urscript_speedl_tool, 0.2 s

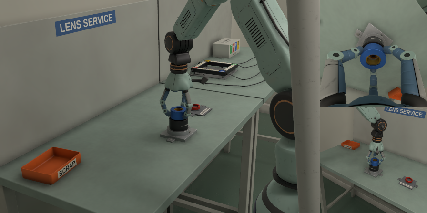R 55 504 1273, -1 100 0, -43 0 -91, 52, tips 0 -35 145, 29 16 146, -29 16 146. Base. Camera 590, -1 35 94, 100 2 0

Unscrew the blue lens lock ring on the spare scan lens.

speedl(in_tool([-0.001, 0.000, -0.001, 0.00, 0.01, -1.74]), a=5)
rq_move(189)
set_thumb([0.000, 0.000, 0.000])
set_index([0.000, 0.000, 0.000])
set_middle([0.000, 0.000, 0.000])
set_base([0.000, 0.000, 0.00])
